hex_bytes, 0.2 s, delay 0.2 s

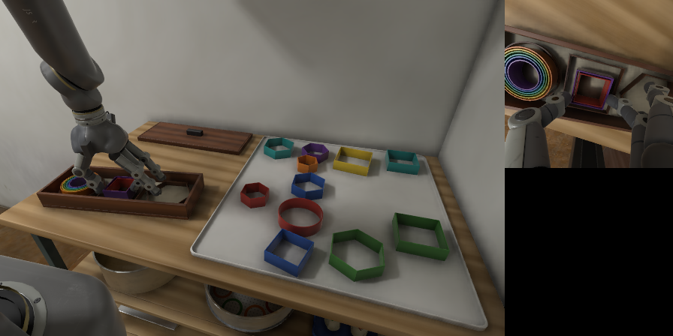R -344 407 575, 1 100 5, 100 -1 6, 62, tips 0 -44 176, 30 103 173, 0 41 178, -30 103 172. Base. Camera 458, -1 53 85, 100 2 0

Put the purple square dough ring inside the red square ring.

8008008008008008009378007B080980080080080087080A800800800800800800
